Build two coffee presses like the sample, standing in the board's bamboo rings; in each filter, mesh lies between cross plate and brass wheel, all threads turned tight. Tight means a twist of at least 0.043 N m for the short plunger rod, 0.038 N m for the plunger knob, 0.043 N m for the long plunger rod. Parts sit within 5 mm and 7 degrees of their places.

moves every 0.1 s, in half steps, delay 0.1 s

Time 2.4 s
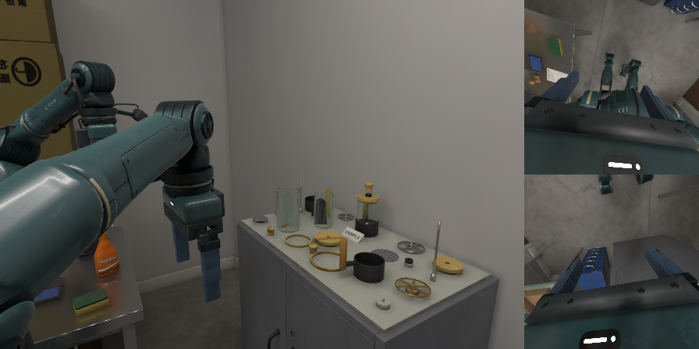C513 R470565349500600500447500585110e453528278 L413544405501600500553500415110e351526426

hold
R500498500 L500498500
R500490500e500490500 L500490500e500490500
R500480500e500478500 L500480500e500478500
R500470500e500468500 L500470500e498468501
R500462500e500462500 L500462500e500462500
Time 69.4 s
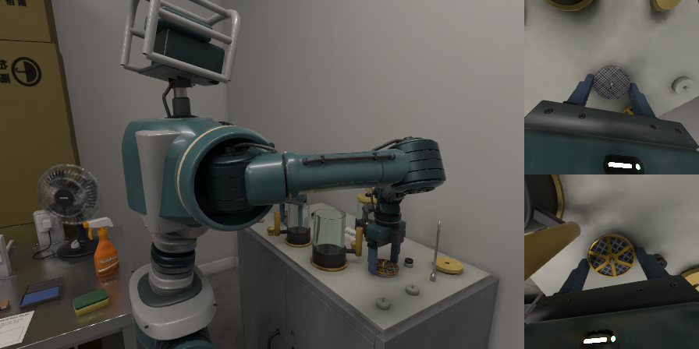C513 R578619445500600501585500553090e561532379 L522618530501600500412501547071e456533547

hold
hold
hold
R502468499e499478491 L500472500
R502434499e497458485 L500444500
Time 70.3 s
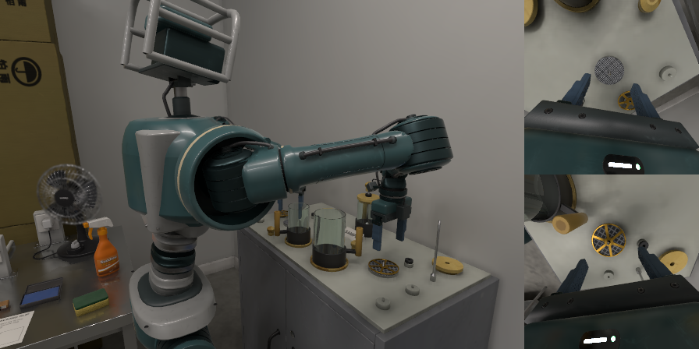C513 R582596443500600501583499555090e560520373 L521606534501600500410501544072e451528549

R542428480500476500460e496478486 L479512566500476500500
R542442480500468500460e497484492 L473520580500472500500
R550448477500464500460 L474518574500476500500
R556446473500462500462 L481512555500482500500
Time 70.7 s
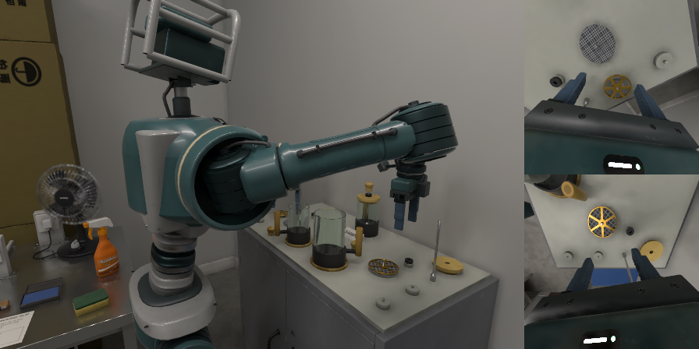C513 R593580438500600501567499574055e559516370 L516609550501600500403501526087e445530550

R559448469500462500500 L490506528500490500500
R556452473500464500500 L497502509
R543468479500474500500
R529486486499482498500
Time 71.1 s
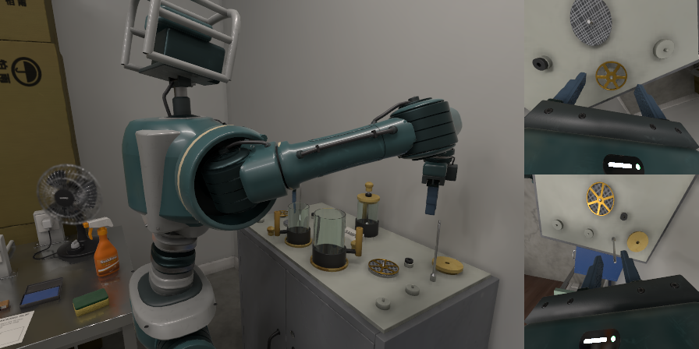C513 R603572433500600502550499587030e559515371 L515610553501600500403501523087e443531551

R518510491
R511526495
R506522498500500500500
hold
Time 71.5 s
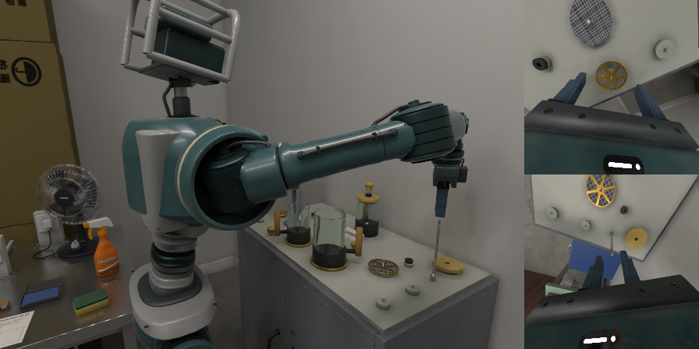C513 R606575431500600501546499589030e559517371 L515610553501600500403501523087e443531551

hold
hold
hold
R501520497500500500488 L502520499500500500488
R501540497 L502538499
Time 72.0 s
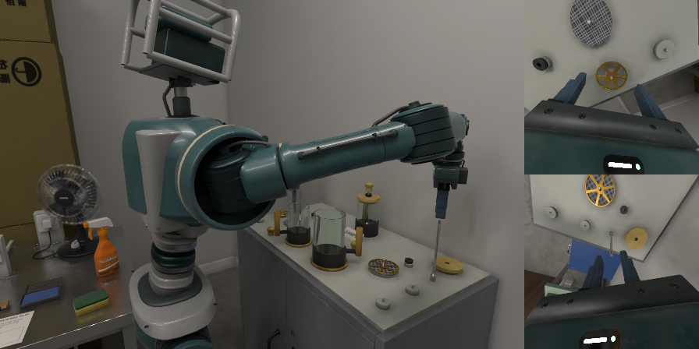C513 R606577431501600501546499589030e559517371 L515611552501600500403501523084e444531551

R501548497 L500540500
R500542500 L500528500
R500534500 L498514501
R500524500
